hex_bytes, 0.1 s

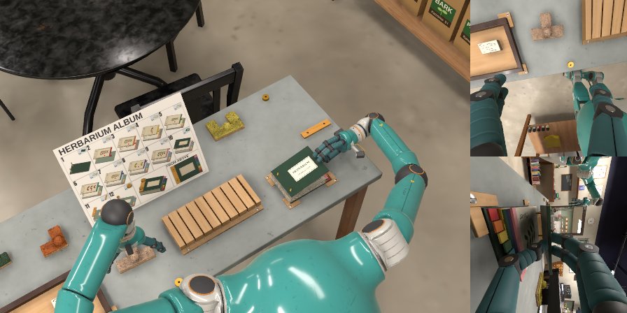R 226 1548 1021, -83 6 -55, -4 -100 -4, 0, tips 0 -7 145, 12 9 147, -12 8 147. L -305 1377 607, -1 100 -1, 95 1 32, 126, tips 0 75 145, 12 -74 147, -12 -74 147. Base. Camera 1620, -2 83 56, 100 3 0

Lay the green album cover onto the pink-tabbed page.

8017F2800800800800FFF8008008008007EE7EF800800800800800800800800800000800800800800800800800800800800800800
